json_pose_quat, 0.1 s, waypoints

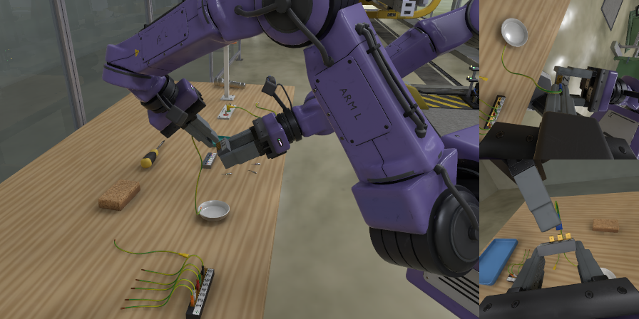R 496 270 220, 39 83 -40, 91 -42 2, 49. L 505 303 260, -2 -67 -74, -32 -70 64, 4. Camera -135 623 563, 77 -47 -44, -52 -86 0
{"right": {"position": [0.496, 0.270, 0.220], "rotation": [0.290, -0.703, -0.454, -0.465], "gripper": 0.049}, "left": {"position": [0.505, 0.303, 0.260], "rotation": [0.357, 0.920, -0.156, 0.051], "gripper": 0.004}}

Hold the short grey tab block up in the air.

{"right": {"position": [0.494, 0.270, 0.220], "rotation": [0.291, -0.702, -0.456, -0.463], "gripper": 0.039}, "left": {"position": [0.500, 0.305, 0.260], "rotation": [0.366, 0.915, -0.137, 0.103], "gripper": 0.000}}
